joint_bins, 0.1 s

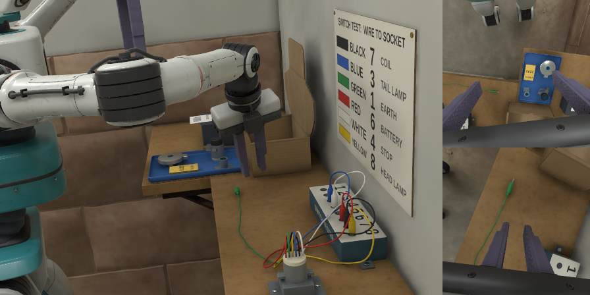R joints 98 55 -100 99 -79 67 -47, 513 -213 99, 16 31 -94, 99 -5 15, 26. L joints 127 16 -83 91 -52 105 -97, 342 26 351, 0 0 -100, 0 100 0, 128. Torso joints 361. Camera 135 -1183 507, 29 90 -33, 94 -34 -10

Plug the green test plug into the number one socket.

121 134 130 132 134 118 129 53 128 128 128 128 128 128 128 255 128
